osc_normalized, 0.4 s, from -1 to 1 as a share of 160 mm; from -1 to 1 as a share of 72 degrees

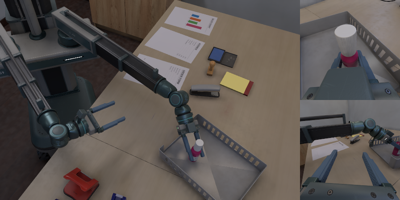R 653 265 152, -27 95 -13, 95 25 -17, 70. L 891 520 53, 84 3 -55, 5 -100 2, 37. Camera 1279 150 1009, -58 24 -78, 34 94 3

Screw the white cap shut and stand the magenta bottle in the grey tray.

[0.002, 0.001, -0.001, 0.000, 0.000, 0.000, -0.76, 0.000, 0.000, 0.000, 0.000, 0.000, 0.000, -0.36]
